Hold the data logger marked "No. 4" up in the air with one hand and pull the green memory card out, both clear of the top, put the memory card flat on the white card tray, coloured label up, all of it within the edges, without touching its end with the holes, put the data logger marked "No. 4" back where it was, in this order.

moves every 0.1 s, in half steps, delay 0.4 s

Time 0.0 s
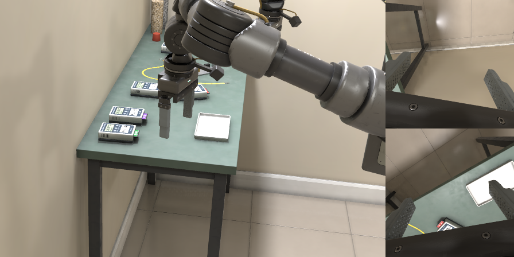C527 R569672707500600500459500409110e627595721 L505667579500600500459500409110e521590521

hold
B504500495
B514500481
R499502502 B528499463
R498506508 L495504509 B540498448
B548497439
R499504508 L497502510 B551497436
B549497438
B542498446
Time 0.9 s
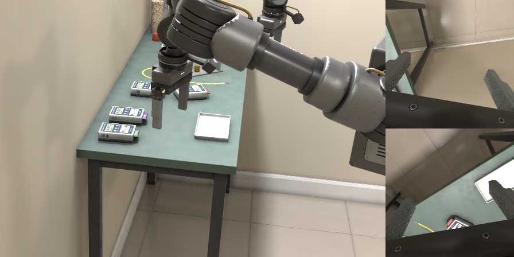C527 R573671716500600501452501412110e630595725 L500666593500600501452500412110e513590531

B533499458
R501498496 L502498494 B519499476
R500496494
R499494491 L501496490
L504496489
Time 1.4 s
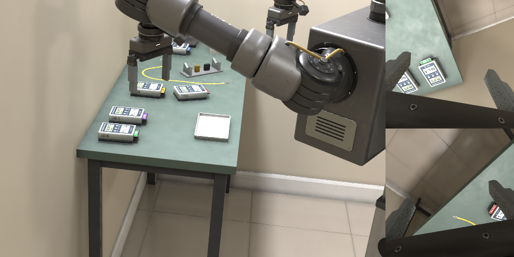C527 R585672744500600500434500425110e644595739 L486667640500600500434500425110e486590577

hold
hold
hold
hold
hold
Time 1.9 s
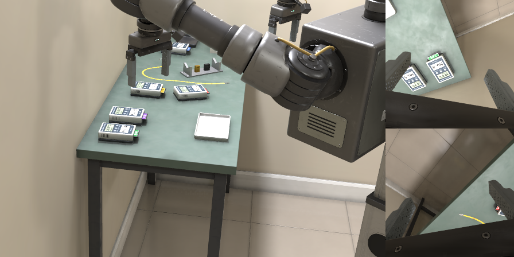C527 R587671745500600500432500426110e646595741 L486667644500600500432500427110e482590585

hold
hold
R490502486500492500460e493488496 L496508507498516499490e508488507
R477500467501480503460e484476491 L490518511497534497500e517474518
R458498440504466506460e470460482 L482528517493560496500e530466537
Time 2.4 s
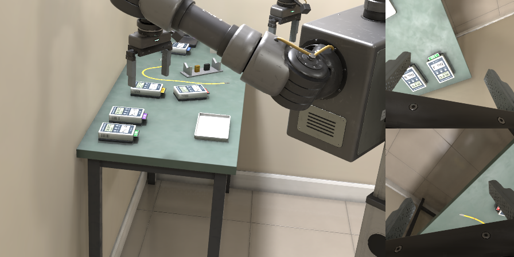C527 R587672746500600500432500426110e646595741 L486667645500600500432500427110e482591585

R445500417504456506500e454450472 L474538521491582495500e535478555
R437502404504448508465e444458471 L469544526489594496500
R432502400501444509500e438476476 L465550529488600498500
R428502397501442509500 L464550533487604500500
R430502397501444509500 L464550533489604503500e526538567
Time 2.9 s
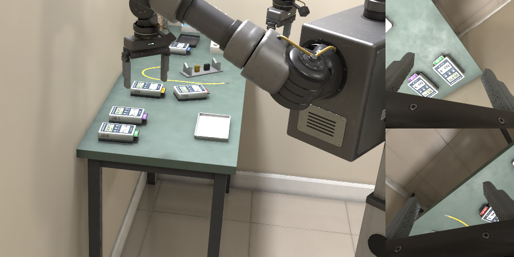C527 R581672737498600502446501416087e643590739 L483671648502600496412499452100e485586589

R432500394499442510500 L464550533488604505500e519548557
R430500393497442510500e428508475 L461550529489604507500e513546544
R431500395497444510500e428508470 L460548531492602510500e505544529
R432502394497444510500 L463550536494604513500e492550512
R435500397497446510500 L465548537496600513500e482552498
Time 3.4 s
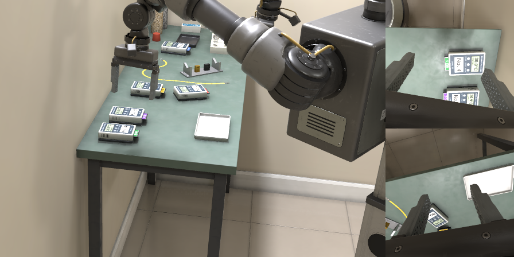C527 R565673714491600502489501401059e626583732 L475683655496599486405500532100e494590608

R441500405498450508500 L466544533496592513500e478546489
R455500426496460505500 L473534525499570510500e480532485
R469500452497474503500 L484522518502548507500e483518486
R487500477499488504500 L492510510503524505500e489510490
R498500493499496502500 L501504504501508503500
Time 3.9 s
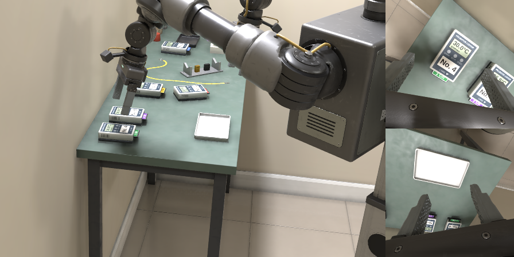C527 R545673683484598492544500410059e607584723 L464697665474596493477500597100e494603615

L502500501
hold
hold
hold
L496512499500500500488
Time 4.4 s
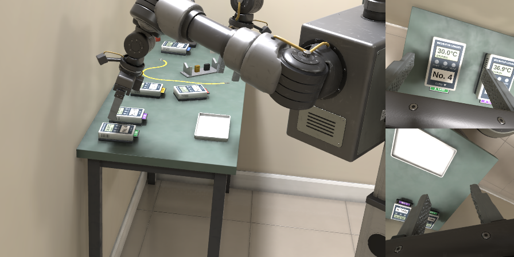C527 R540673674483598488558500419059e599585718 L461701668469595502507500600100e491608612

L492528498
L487544496
L482552496e492552499
L482558498
L482558498
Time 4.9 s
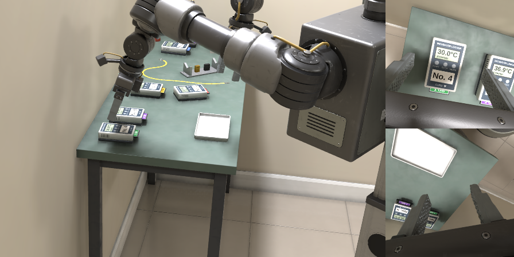C527 R540673674483598488558500419059e599585718 L460703668469595502507500600094e491608612

L485546501
L489536501
L496518501
hold
hold
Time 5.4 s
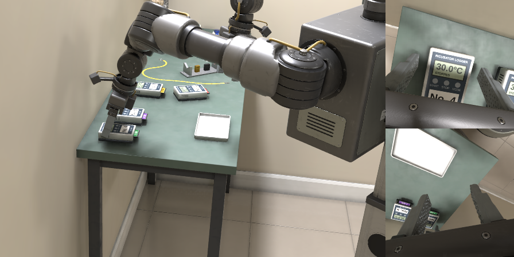C527 R540673674483598488558500419059e599585718 L456717667469595502507500600088e490620613

hold
hold
L500500500500498500460
L500500500500498500460
L500500500500500500460
L500500500500500500460
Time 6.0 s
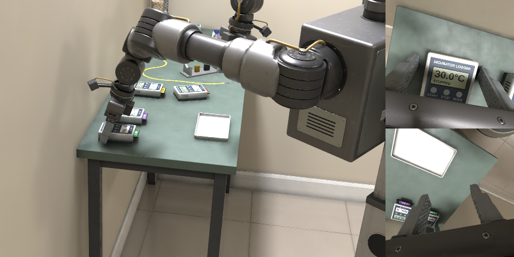C527 R540673674483598488558500419059e599585718 L455720667469595502507500600088e491624614

L500500500500500500490
L500500500500500500490
R496500499 L502492501500500500490
R490504499 L506480500
R482508496 L513462498
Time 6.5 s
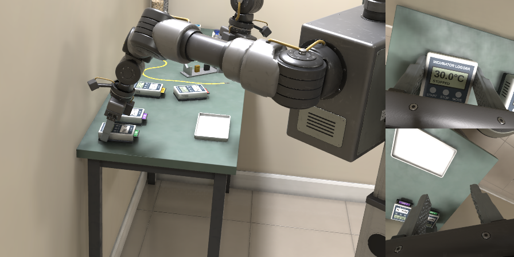C527 R540673675483598488558500419059e599585718 L455720667469595502506500600065e491625614

R475512494 L520440498501498498500
R466516493 L529428495500490494500
R462518494 L541424490499478489500
R460518493 L558438483499466485500
R460518493 L575456476502460482500e495468488
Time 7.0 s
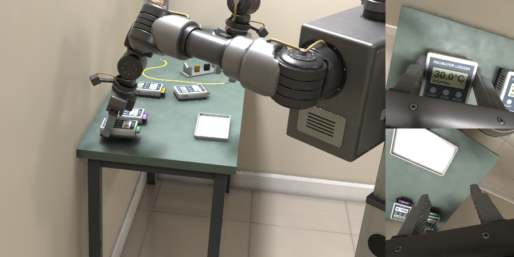C527 R538674674483598488558500419059e597586717 L456717667469595502506500600064e490621613

R460518493 L585476471502458480500e494466481
R459518491 L588488468505456478500e490466474
R461518491 L589494466505454478500e485480470
R462518494 L586498469507456479500e478496463
R468514496 L571498475508462482500e480502466
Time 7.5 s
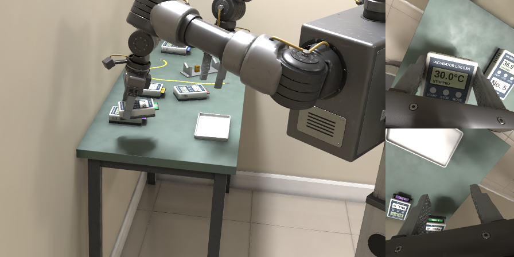C527 R527679672484598488558499419059e589590712 L471700663480598497481499598064e489610610

R478510497 L552498481506470487500e482508471
R488506498 L533498490503482490500e487510481
R496502499 Le494506492
L504500499501498498500
hold
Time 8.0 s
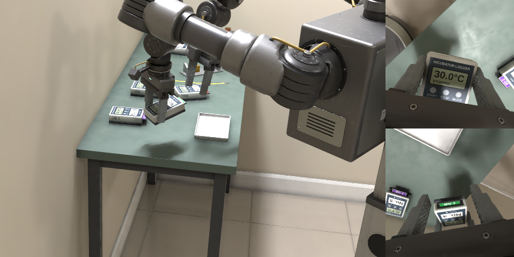C527 R517684671484598488558500419059e582594706 L491699656497600499447499585064e485606602

hold
R499502497500500500495
R495506496
R492514493
R489516490
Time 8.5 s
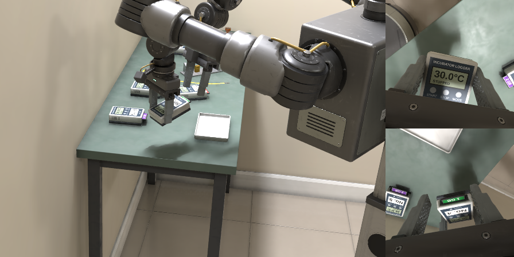C527 R516684671483598488558500419059e581595705 L494699655500600500442500581064e483607599

R487518489
R487518489
R490514491
R494508494
R497504497
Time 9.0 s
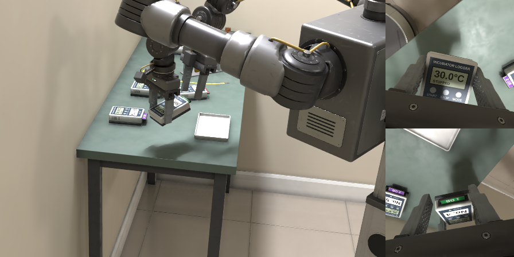C527 R514687669483598488558500419054e579597703 L494699655500600500442500581064e483607599

hold
hold
R500500500499500502493
hold
hold
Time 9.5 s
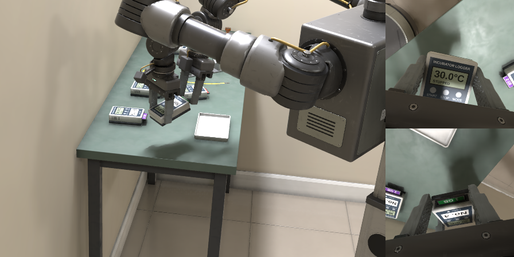C527 R512690667483598488558500419054e577600701 L494699655500600500442500581064e483607599

R502498501502500501493
hold
R500498500500500500493
R500500500
hold
R502500501
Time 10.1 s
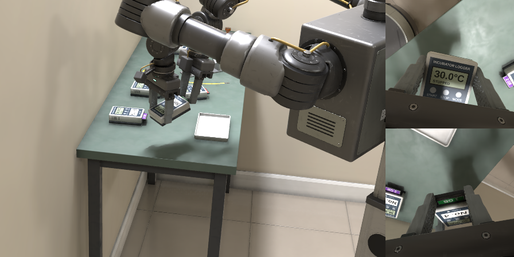C527 R512690667483598488558500419042e577600701 L494699655500600500442500581064e483607599

R504498501
R506496502
R509496505
R512494508
R515494511
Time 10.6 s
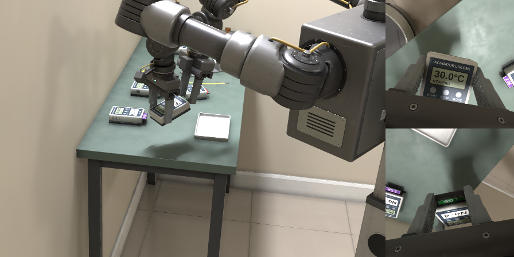C527 R512690667483598488558500419042e577600701 L494699655500600500442500581064e483607599

R520492515
R524492518
R522490516
R521492513
R519492513
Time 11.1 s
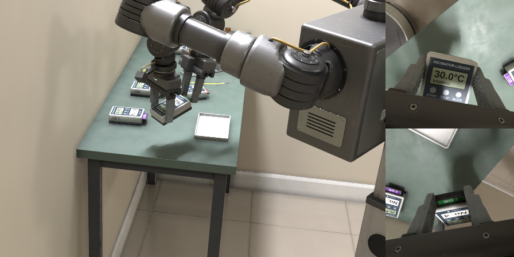C527 R513689668482597487558500419042e578600703 L495698656501600501442500582064e483607599

R515494511
R510496508
R505498504
hold
hold
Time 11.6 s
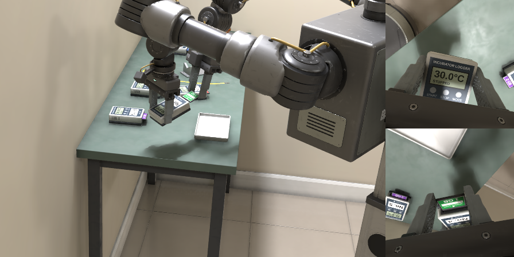C527 R518687672482598488558500419042e583597708 L494699655500600500442500581064e483607599

R520506517500504500500e517496518
R539516534499510504500e535502541
R552534548495520509500
R556556554492528510500
R550578548491534514500
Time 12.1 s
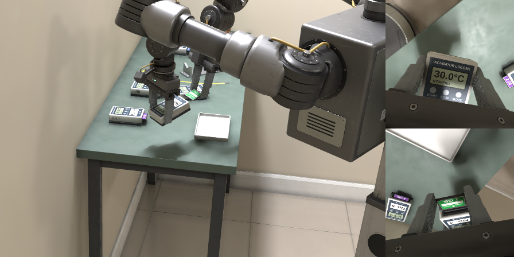C527 R520687673483598488558500419042e584597709 L494699655500600500442500581064e483607599

R534590536493534515500
R522582524496530513500e531570535
R514564515497524510500e520554521
R508534507498514506500e510528509
R503512503
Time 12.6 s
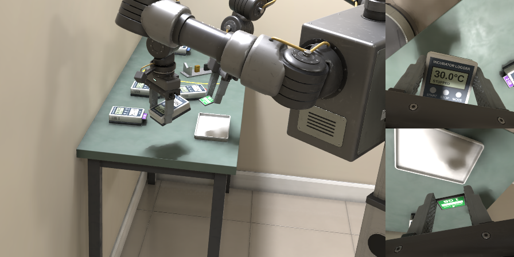C527 R532698685473595488541500409042e597606725 L494699655500600500442500581064e483607599

hold
hold
hold
hold
R500504500
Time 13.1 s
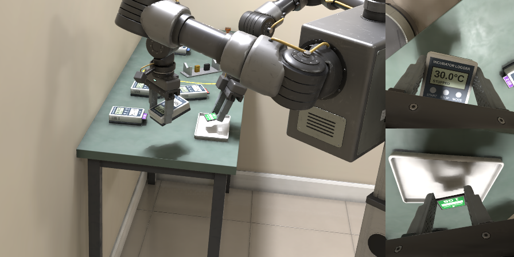C527 R535712688464593491524500403042e602617730 L494699655500600500442500581064e483607599

R500510500
R501520498
R501526498
R502528501
R502526501502498501500
R500522500
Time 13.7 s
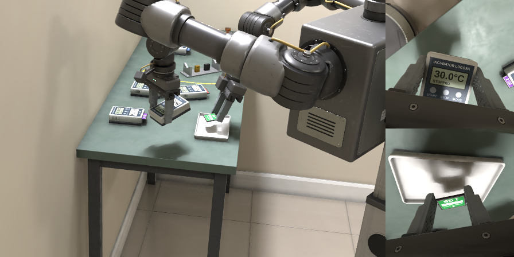C527 R535713689464593491524500403042e602618730 L494699655500600500442500581064e483607599

R500514500500500500500
R500506500
hold
hold
hold
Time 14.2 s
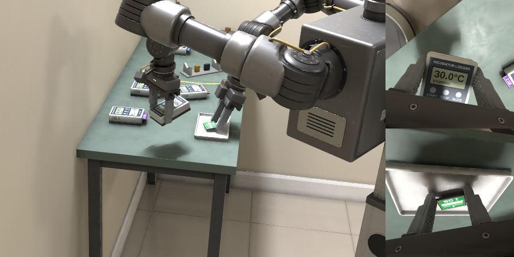C527 R535719688464593491525501403042e601624730 L494699655500600500442500581064e483607599

R500500500500500500511
hold
hold
hold
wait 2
R503490499
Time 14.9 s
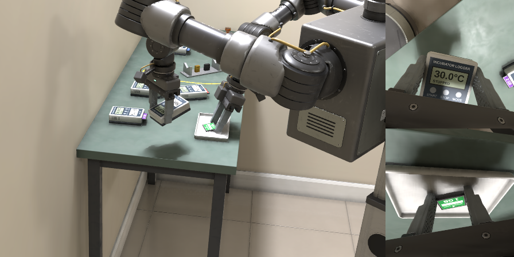C527 R535720688464593491525500403042e601624730 L494699655500600500442500581064e483607599

R503474499
R500452500
R498434499e504444499
R501426498
R501426498
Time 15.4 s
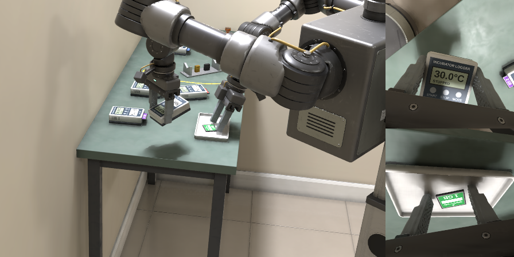C527 R535719688464593491525500403053e601624730 L494699655500600500442500581064e483607599

R500430500
R500444500
R500464500
R501482498
R500496500
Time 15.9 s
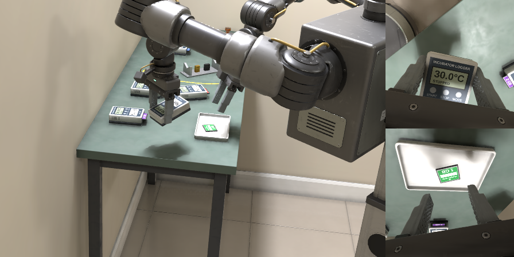C527 R535704688464593491525500403053e603611730 L494699655500600500442500581064e483607599

hold
hold
L488498505497508503500
L472498510496518507500
L448500517494530513500
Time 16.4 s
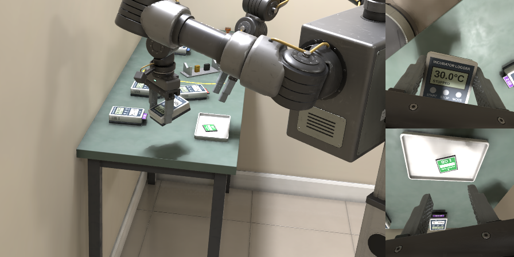C527 R535695688464593491525500403053e604606730 L494699655500600500442500581064e483607599

L431500524493540516500
L419500528491544520500
L412500532493546521500
L412506532497544522500
L416516532499544523500
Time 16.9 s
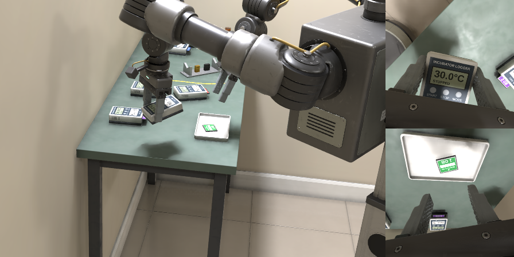C527 R535695688464593491525500403053e604606730 L486699657494600497456500590064e485606603

L427540525500540521500
L440562516499532516500e497554510
L460572508501520509500e489572501
L472572503
L481558500
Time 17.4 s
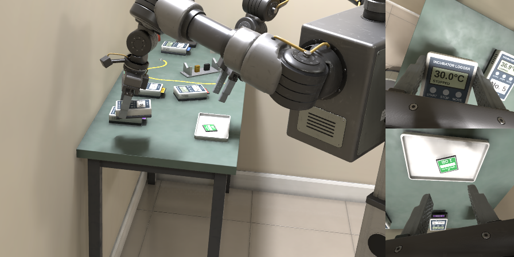C527 R535695688464593491525500403053e604606730 L466701665476597498491500600064e491607612

L487536500
L496520501
L500510500
hold
L500500500
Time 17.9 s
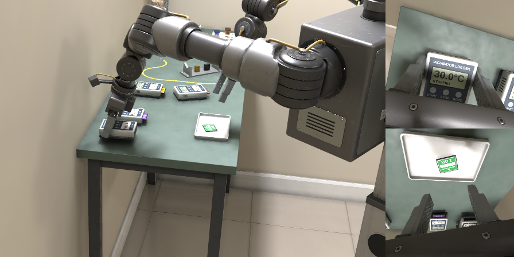C527 R535695688464593491525500403053e604606730 L456717667469595502506500600064e490622614

hold
L500500500499500502500
hold
hold
L500502500500500500520
hold
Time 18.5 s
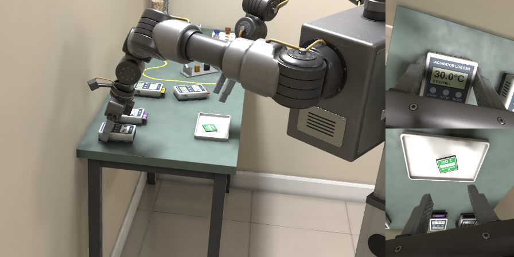C527 R535695688464593491525500403053e604606730 L455720667469595502506500600064e491625614

hold
hold
L503496499
L507480498
L511462499
L517444499
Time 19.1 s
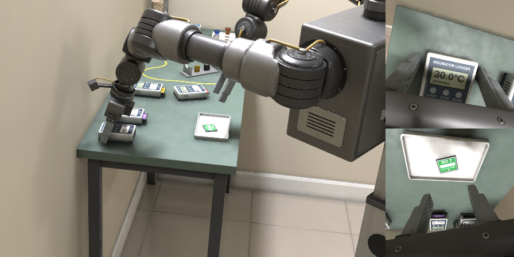C527 R535695688464593491525500403053e604606730 L455721667469595502506500600084e491625614

L523432499
L526422498
L524426497
L521438499
L515454499
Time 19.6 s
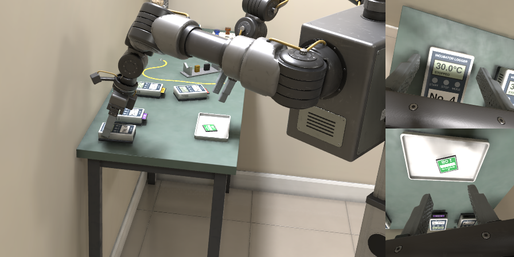C527 R535695688464593491525500403053e604606730 L456715667469595502506500600084e490620613

L508474501
hold
hold
hold
L501500498
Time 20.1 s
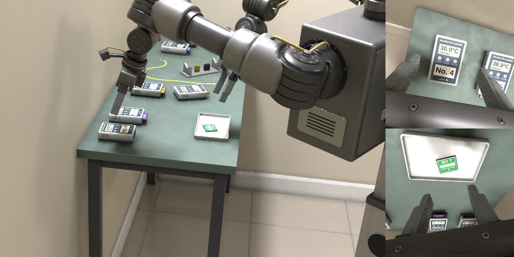C527 R535695688464593491525500403053e604606730 L463697667469595502507500600084e489607610

hold
hold
hold
hold
hold
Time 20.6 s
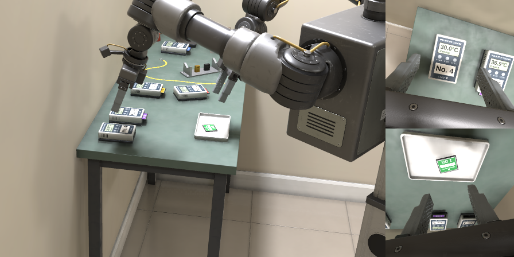C527 R535695688464593491525500403053e604606730 L463696667469595502506500600084e489607610

hold
hold
hold
hold
hold
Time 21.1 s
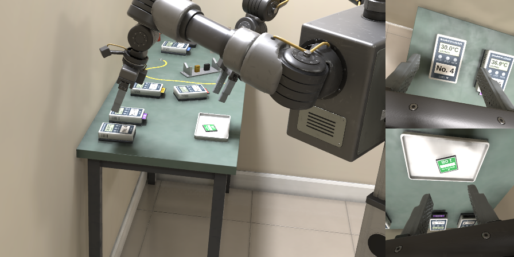C527 R535695688464593491525500403053e604606730 L463696667469595502506500600084e489606609

done
